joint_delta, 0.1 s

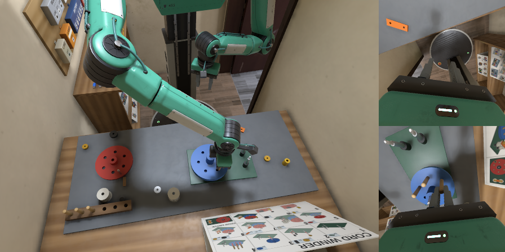R joints 77 7 -121 69 -92 55 -8, 596 -8 122, 0 0 -100, 97 -25 0, 10. L joints 3 16 -62 127 11 -114 33, 245 29 182, 0 0 -100, -55 -83 0, 44. Torso joints 846. Base. Camera 878 -198 851, -54 14 -83, 24 97 0

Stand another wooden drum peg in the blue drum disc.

R499502500499500499497490 B500500500
